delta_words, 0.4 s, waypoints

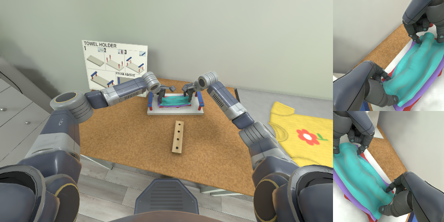R 138 526 527, 1 100 -2, -37 2 93, 25, tips 16 19 127, 16 73 128, 6 43 70, -10 40 62, -21 40 56. L -30 526 519, -1 100 -3, -28 -3 -96, 26, tips 15 -18 127, 16 -73 128, 6 -43 70, -10 -40 62, -21 -40 55. Base. Head 0 52. Camera 1374, 0 79 62, 100 0 0

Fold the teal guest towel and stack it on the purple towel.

R up 9 away 5 tipaway 1 tipleft 1 close 25t500527495i501475495m500500496r500500496l500500498 L left 1 up 10 away 5 tipaway 1 close 25t500482496i500515496m500500496r500500497l500500498 B500500500
